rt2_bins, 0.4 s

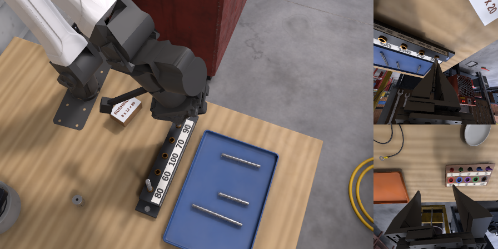R 399 -294 118, -6 1 -100, -8 100 1, 75. L 289 260 52, 47 7 -88, -15 99 0, 7. Camera 400 -49 723, -12 41 -90, 96 28 0

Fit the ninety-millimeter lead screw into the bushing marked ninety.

0 128 128 128 128 128 128 0 128 127 128 128 128 127 188
